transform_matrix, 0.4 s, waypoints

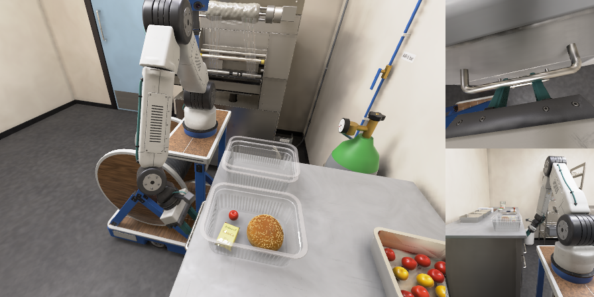R 384 -554 59, 57 0 -82, 0 -100 1, 44. Camera 530 -947 655, -15 81 -56, 97 22 5
matrix: 0.822 0.003 0.569 0.384 0.007 -1.000 -0.004 -0.554 0.569 0.007 -0.822 0.059; gripper: 0.044

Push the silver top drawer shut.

matrix: 0.820 0.003 0.572 0.393 0.002 -1.000 0.003 -0.554 0.572 -0.001 -0.820 0.061
